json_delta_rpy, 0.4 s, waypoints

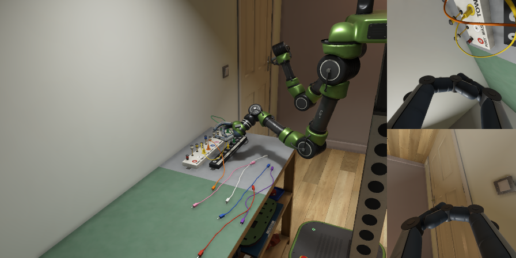R 538 -508 1213, 57 -63 -53, 78 62 9, 0, tips 0 -17 145, 12 -21 97, -12 20 147. L 635 200 976, 88 44 -19, -45 60 -66, 0, tips 0 18 146, 12 21 97, -12 -20 146. Base. Camera -52 1500 1624, 50 -78 -39, -85 -52 -7

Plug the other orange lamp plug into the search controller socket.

{"right": {"thumb": {"thumb_x": 0.0, "thumb_y": 0.0, "thumb_z": -0.3}, "index": {"index_x": 0.0, "index_y": 0.1, "index_z": 0.0}, "middle": {"middle_x": 0.0, "middle_y": -0.3, "middle_z": -0.5}}, "left": {"position": {"x": -29.7, "y": 55.6, "z": -1.0}, "rotation": {"roll": -17.0, "pitch": -18.6, "yaw": 17.8}, "index": {"index_x": 0.0, "index_y": 0.2, "index_z": 0.5}, "middle": {"middle_x": 0.0, "middle_y": -0.3, "middle_z": -0.6}}}
